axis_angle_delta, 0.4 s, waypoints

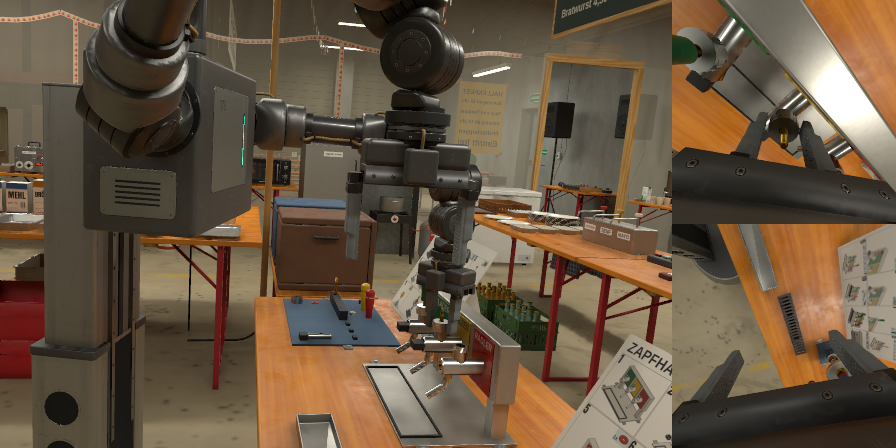R 437 -360 1169, 0 0 -100, 99 17 0, 110. L 541 136 933, 0 0 -100, 74 -68 0, 42. Base. Camera 409 -989 1287, -8 99 -15, 99 9 7

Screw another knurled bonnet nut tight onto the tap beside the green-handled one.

right position: 0.0 0.0 0.0
left position: 0.0 0.0 0.1; rotation: 0.00 0.00 1.00 56.8
base: 0.0 0.0 0.0
